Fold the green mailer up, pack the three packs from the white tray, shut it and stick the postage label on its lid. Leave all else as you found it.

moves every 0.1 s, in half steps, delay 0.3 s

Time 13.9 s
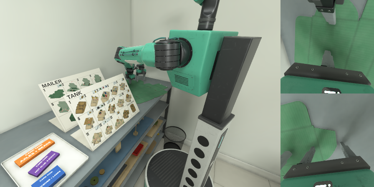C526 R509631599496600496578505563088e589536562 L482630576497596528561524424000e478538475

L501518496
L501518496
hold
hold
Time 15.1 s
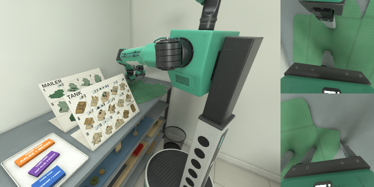C526 R507633597497600498578504562089e585539560 L481632576496596528561525424000e480541476

R477458481
R475464479
R489484492e496490499
R509508507 Le513516504
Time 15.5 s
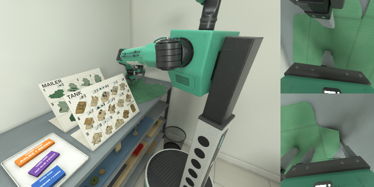C526 R506626596497600498578504562089e586535561 L481632576496596528561525424000e480541476

R523530519495498505500
R528540522493500509495
R520536513494500511500
R507520503492500511493
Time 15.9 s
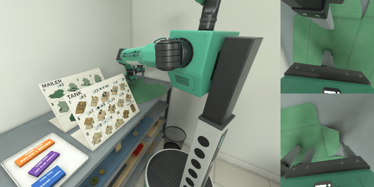C526 R506624596496600497578505563088e586532561 L481632576496596529561525425000e480541476

R499502490491500509500
R497488480491500509494
R501474480492500511500
R501466480492500511483
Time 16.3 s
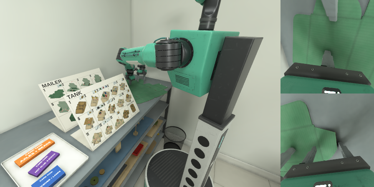C526 R509631598489599491577515562077e591538563 L481632576496596528561525425000e480540476

R497468480493500507500
R489480477495500505475e502486502
R489494481494500503500e496498499
R492506485496500503477e496512499 L506522497
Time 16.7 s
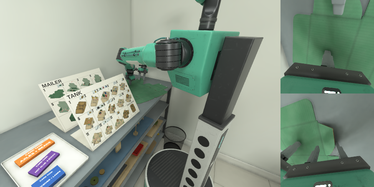C526 R510625595481597486575524561055e598536567 L481632576496596528561525424000e480540476

R496524486e493518495 L506506497
R496536488498500500488 L511486492
R499526490 L537474464502500498500
L563470432504500497500
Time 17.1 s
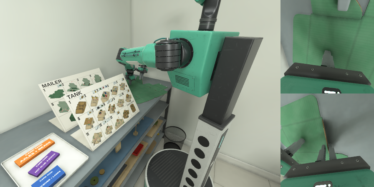C526 R509624591479596483575527560011e600535567 L481632576496596528561525424000e480540476

L573478417503502495500e454440472
R505518491502500498500 L578490412501502496500
L582496409501500496500e468476472
L584496409501500496500
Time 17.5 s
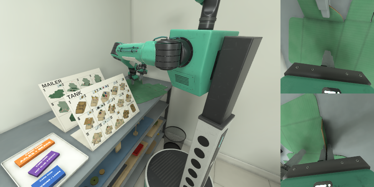C526 R508626591478596482575529560002e599536567 L491627567497595530561525425000e473531472

L584496409501502496500
L582496411501502496500
L577498416
L566502428502500498500e498502498
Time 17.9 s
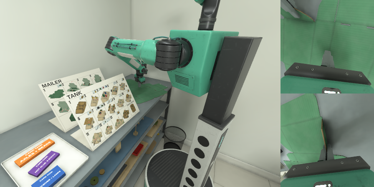C526 R508626591478596482575529560002e599537567 L509627547500595531561525425000e466523467

L540518454
L515530482
L503528495
L500520498
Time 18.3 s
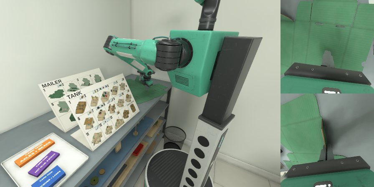C526 R508626591478596482575528560002e599537567 L525627531502594533561525425000e464522465

L500516498
L500518498
L500518498
hold
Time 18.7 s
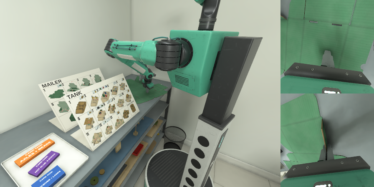C526 R508626591478596482575528560002e599537567 L526632530502594533561525425000e465526466

hold
R505506491504500501500 L500524498
R507492491508500503500 L500528498
R508480489511500504500
R510468486513500504500e522458511
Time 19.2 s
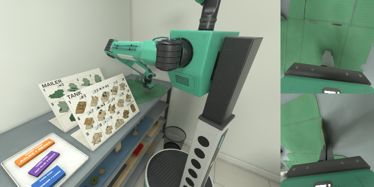C526 R508626591478596482575528560002e599537567 L526632530502594533561525425000e465527466

R514460482513498504500
R515456480513496504500 L498528498
R515466480508496503500
R512476484504498501500
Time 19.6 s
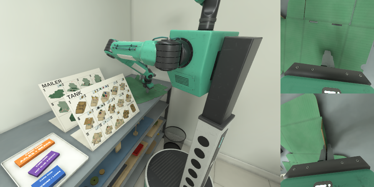C526 R509622590473596493574526563002e605530570 L526632530502594533561525425000e465526466

R507486491
hold
hold
hold
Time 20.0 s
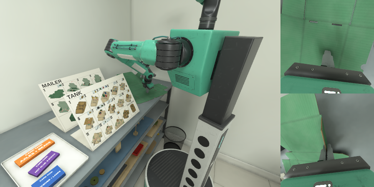C526 R511616587468595501571523566002e611522571 L526632530502594533561525425000e465526466

R499496496 L496528499 B500501498
R493496495498498498500 L494528499500498498500 B499502496
R487496496498496498500 L490528499500496498500 B498504493
R483496496498496498500 L488528500500496498500 B497506489
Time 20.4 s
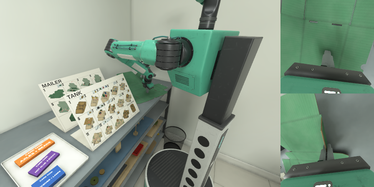C526 R511615586468595501571523566002e611522571 L526632530502594533561525425000e465526466

R477496495497494496500 L484528500500494500500 B497507486
R473496494497494496500 L482528501498494500500 B496508485
R471498494498494498500e460506492 L480528501498492498500 B496509483
R467498495498492498500e458508490 L478528499500492498500 B495510480
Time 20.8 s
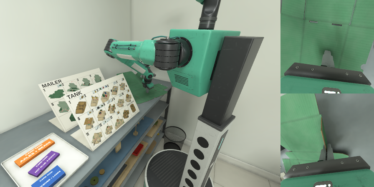C526 R511615586467595501571524567002e612523569 L526632530502594533561525425000e464527466

R465498495497492496500e462518489 L478528499500492500500 B495511479
R465496495497492496500e460520490 L478528501500492500500e500514498 B495512479
R463496493498492498500e456516488 L478528501498490498500e497516496 B495512478
R463496493498492498500 L476528500498490498500e495518495 B494512478
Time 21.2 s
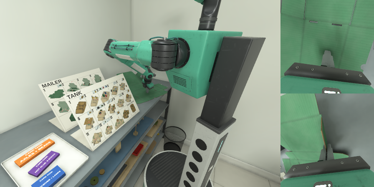C526 R511615586468595501571524567002e611524563 L526632530502594533561525425000e463527467

R463498495498492498500 L476528501500492500500 B494511478
R465498495497492496500 L478528499500492500500 B495511479
R469498494497492496500 L480528499498492498500 B496510481
R473498496498494498500 L482528501498494498500 B496509482
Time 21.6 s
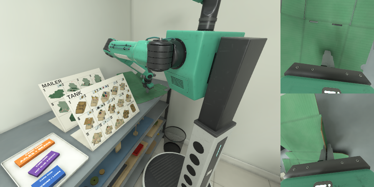C526 R511615586468595501571523567002e610527554 L526632530502594533561525425000e462526470

R477498495498494498500 L484528500500494498500 B496508484
R481498497 L488528500500494500500 B497507487
R485498496497496496500 L490530499 B498506490
R492498497 L494530501498498498500 B498504493
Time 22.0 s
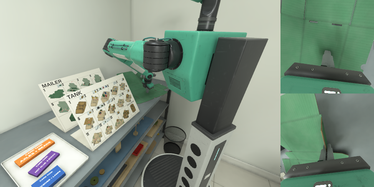C526 R511615586467595501571523566002e608531547 L526632530502594533561525425000e461526472

R496498499 L496528501 B499502496
hold
hold
R505490495502500502500 L500500500500500500500
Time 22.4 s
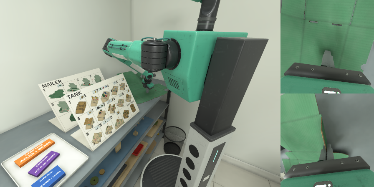C526 R511615586468595502571523566002e606532543 L526632530502594533561525425000e461526473

R510480488509498505500
R521464475515498508500
R531454461522496511500 L500504500
R539452446526496512500
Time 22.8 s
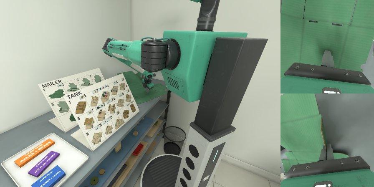C526 R512614586466594504571523567002e608532543 L526632530502595533561525424000e460526473

R545456437530496514500e563420503
R545470435528496514500e552434498
R543486435524494513500e561486501
R543496435522492513500e583548504
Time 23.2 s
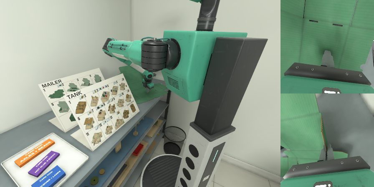C526 R518605579456587523569516571003e622518546 L526631529503595532561524424000e460526473

R548504430527492516500
R554510425531494518500e603626485
R550518428533494519500e591630475
R545528437533494519500e566604470
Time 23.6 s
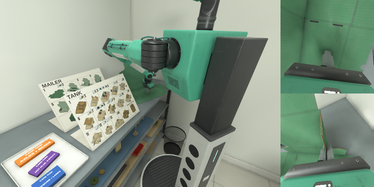C526 R528601567445573540565508575003e639516546 L526632529503595532561524424000e460526473

R533532451526494514500
R521532465517494508500
R504518487499494496500
R489504508481494483500
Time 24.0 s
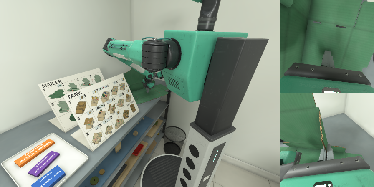C526 R538604554432548556563499578003e659542541 L527632529502595533561525424000e460526473

R474492528468492474500e454404533
R465486537461492471500
R461484540462492473500 L496502503
R465486535469494480500
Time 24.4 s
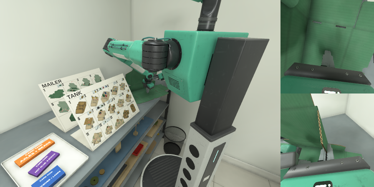C526 R539605554432552552560498580003e662544540 L527632530502595533561525424000e460526473

R469490535474496486500
R471490537476498487500e432438502
R471488539476498487500e441470500
R466496545474500490500e456526504
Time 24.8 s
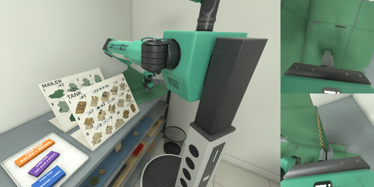C526 R531603563443576531556508583002e647519546 L526632530502594533561525425000e460526473

R459506554473502492500e458568506
R465514550475502496500
R472514541482504501519
R492490525490504501500
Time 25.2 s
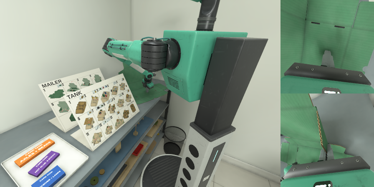C526 R524603572453588512555518581003e633512546 L526631530502594534561526425000e460526473

R515464506498502502514e512490500
R538442486502496500500e540462500
R554436468505486495505e554454498
R556464439509468491500e550466497 L502488498
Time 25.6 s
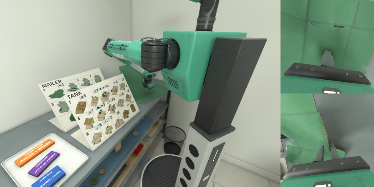C526 R520603579456590500556527578027e626523546 L526632530502594533561525425000e460526473

R554504411512452484511e534482497 L498474498
R552526397513444480500e518490497 L477466507494500489500
R551530393513442478512e510492499 L452468517488502475500
R545534394513442480500e500496500 L437476525485502470500
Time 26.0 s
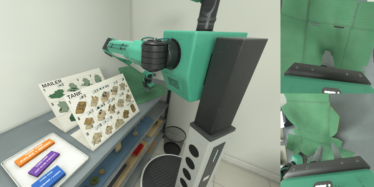C526 R531594569460592498542520588042e637513546 L526630530502594533561525424000e460525473

R539540395513438480511e482494501 L437488527487502469500
R530550399515438480500e460498502 L456508517491502479500
R518554402515438482510e442508502 L481522507497502490500
R508558404514438484500e432512502 L498524500
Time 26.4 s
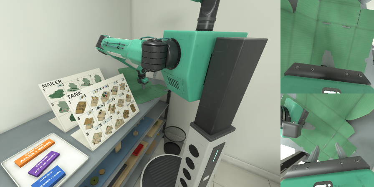C526 R542602546476597494502506600065e641510546 L516624535519595525563507422000e452521466

R503562407514440486509e415520498 L502518498
R499570427510452488500e423534497 L501514496
R499578452507468491503e439548497 L502514498
R500568476503484495500e467556499
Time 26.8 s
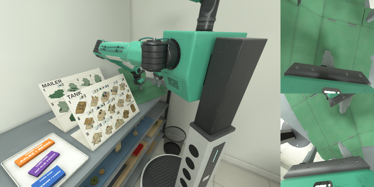C526 R545614525491600498455497589085e630510546 L511629537526594522562501422000e448527462

R501550492e498560502 L502500500e505506503
R502534498e506548501
R504524497e502530500
R502510498 L500498498
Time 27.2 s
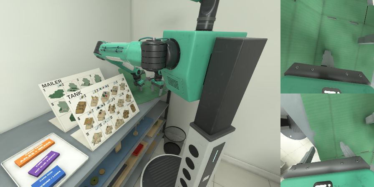C526 R545630517497600502437496578088e617519545 L511631537526594522562501422000e449529463

hold
R502508498
hold
hold
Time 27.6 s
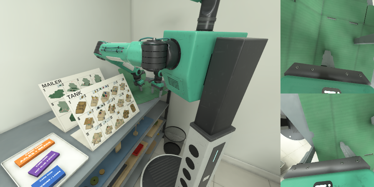C526 R545633516497600502437497578088e618526545 L511631536526594522562501422000e449529463

hold
L502506498
R500508498 L502512498
R495506497 L502518498
R490504497 L502524498
R486504502500502502500
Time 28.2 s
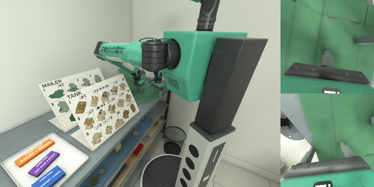C526 R545633516497600502437497578088e618526545 L511632536526594522562501422000e449530463

R485504508
R487494510 L502526498
R489482510
R488464512
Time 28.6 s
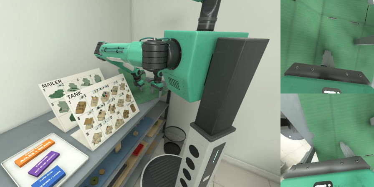C526 R544633516497600502438497578088e616526545 L511632536526594523562502422000e449531463

R486452514 L503526495
R481448521
R479452523
R491476507e502484500
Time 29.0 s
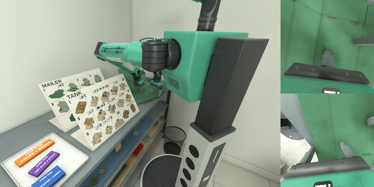C526 R543630517498600501437497578089e617524545 L511632537526594523562502422000e449531462

R508506485e500496500
R520532471505502505500
R526548470509502509494
R517540481511500508500
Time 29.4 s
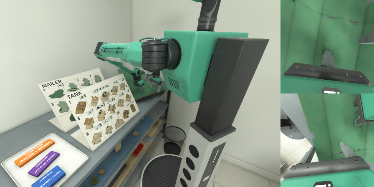C526 R541622519497600502437497578089e618519545 L511632537526594523562502422000e449531463

R505520495511500508490
R495502507509500509500
R494488511509500509495
R494468511511500508500
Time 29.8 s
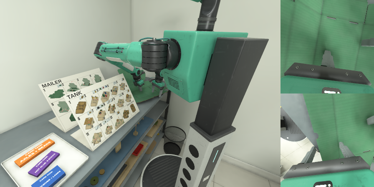C526 R545630514493599508438489578082e618524545 L511632537526594523562502422000e449531463

R492456513511500508483
R481458523507500507500e502468500
R472466541
R470474547500500498500
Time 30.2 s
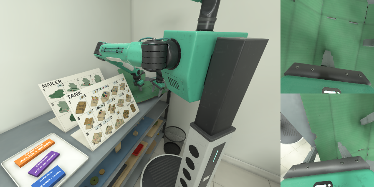C526 R544628516486598516439479577072e619523546 L511632537526594523562502422000e449530463

R476480544493500493500
R477486548489500492500
R480494556489502492500
R485506561489502492500
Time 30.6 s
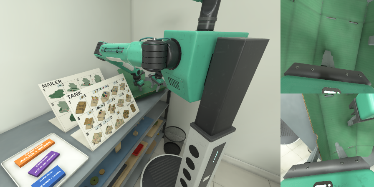C526 R540620521484597518439476576056e620517545 L511632537526594523562502422000e449530463

R489518560489500492500
R494528555491500493500
R497532547493500495500
R499530533497500496500e486520498
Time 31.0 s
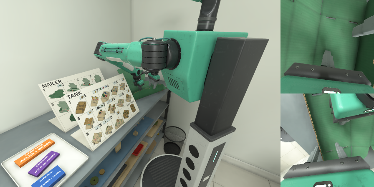C526 R535619532491599509439488578055e618517545 L511632537526594523562502422000e449530463

R499524520
R507506509
R518488497
R528476482
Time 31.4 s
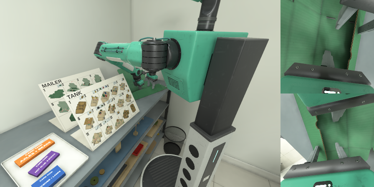C526 R534624540495600502438496579056e616522545 L511632537526594523562502422000e449530463

R534470469
R536478467
R536492468e520484501
R538508468e518492501
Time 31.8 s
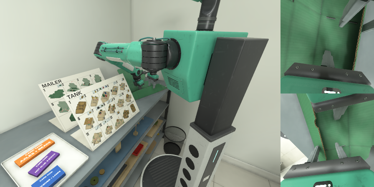C526 R537622539496600503438495579055e619519546 L511632537526594523562502422000e449530463

R540520470e518508501
R525516480e514506502
R509506493
hold
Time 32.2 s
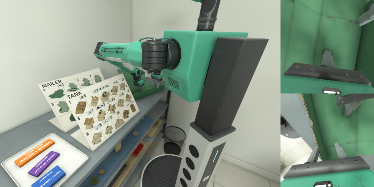C526 R545620532496600504438494578055e625516546 L511632537526594523562502422000e449530463

R500502500
hold
hold
R502500502
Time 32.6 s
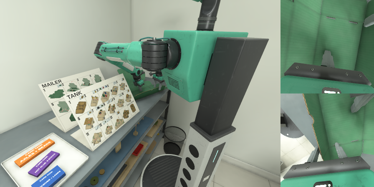C526 R548622529496600503438494578055e627516546 L511632537526594523562502422000e449530463

R503502504
hold
hold
hold
R516502512501498506500 L503526492
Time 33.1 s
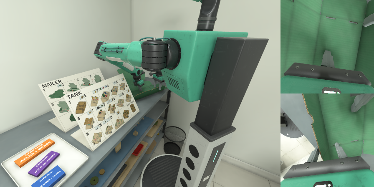C526 R548622530496600503438495578055e627517546 L511632537526594523562502422000e449530463

R536504527504498514500 L501528492
R561508546506496525500e621526496
R571510560507496531500e648540486 L501528492
R537506559505498521500
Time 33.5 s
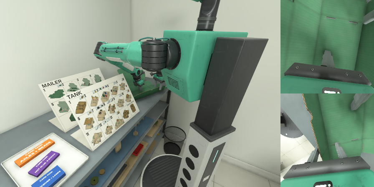C526 R551623532493600504438492578055e629517546 L511632537526594523562502422000e449530463

R487502548
R453500539
R444500532
R440500519
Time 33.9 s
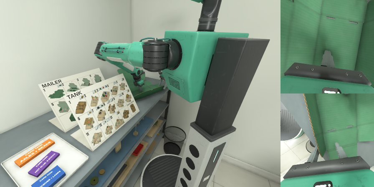C526 R561624544475597508439478576055e653522545 L511632537526594523562502422000e448531462

R436500503
R435498483e436502505
R441498468 Le509514507
R455500458
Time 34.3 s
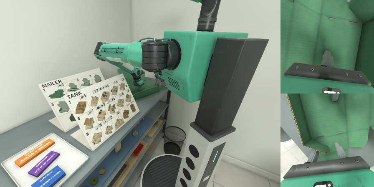C526 R549624549476597507438479576055e644524546 L511632537526594523562502422000e449531462

R469500454
R484502458
R494500473
R499500504
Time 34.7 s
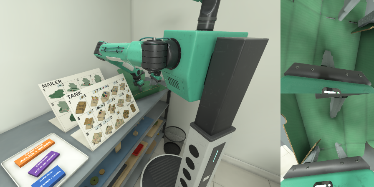C526 R537624542476597508438479576055e631523546 L511632537526594523562502422000e449530462

R500500538496500499500
R512508571478500489500e520538499
R529514589465498481460e518556497
R550510596475500481460e510532499
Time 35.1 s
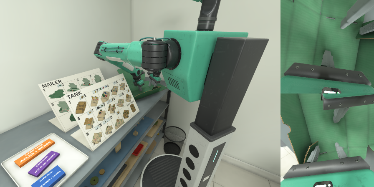C526 R536624540476597508439479576055e629524546 L511632537526594523562502422000e449530462

R559500597496500484460e510506499
R549498600506500487471
R529500603509500491500
R488502601e449516495
